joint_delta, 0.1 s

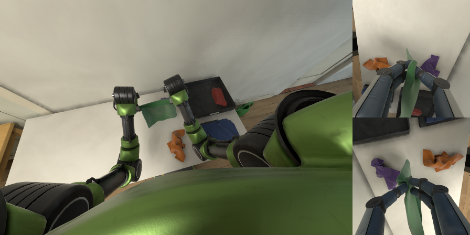R joints -19 9 124 -15 -96 -163, 505 -106 332, 0 0 -100, -100 8 0, 2, tips 0 -15 144, 12 4 145, -12 4 146. L joints -17 9 125 -14 -96 -164, 504 116 334, 0 0 -100, 100 9 0, 0, tips 0 6 145, 12 -3 147, -12 -3 147. Torso joints 771. Base. Camera 94 -19 955, 42 -11 -90, -26 -97 0

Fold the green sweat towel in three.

R503499500501501499498t500521491i500486493m500482491 L499500498500501502501t500476486i500519490m500520490 B487554501
